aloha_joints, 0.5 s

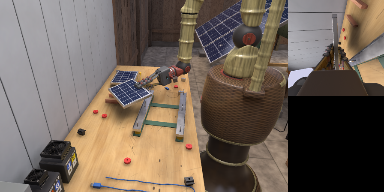R joints -6 2 76 101 -44 -76 91, 497 235 122, 64 74 -22, -14 -16 -98, 13. Torso joints 192. Base. Camera 136 1117 584, 32 -82 -47, -93 -36 -1
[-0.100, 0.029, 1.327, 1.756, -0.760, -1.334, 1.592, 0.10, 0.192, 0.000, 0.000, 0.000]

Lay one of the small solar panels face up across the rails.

[0.011, 0.138, 1.269, 1.663, -1.407, -1.385, 1.640, 0.00, 0.192, 0.000, 0.000, 0.000]
